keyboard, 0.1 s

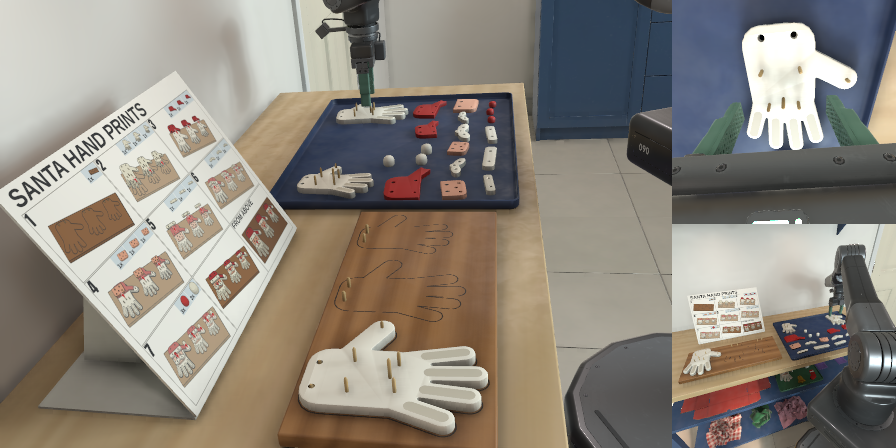R 25 439 1459, 0 100 0, 13 0 99, 82. Base. Camera 497, -5 46 89, 99 10 0

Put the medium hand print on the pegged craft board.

> f3
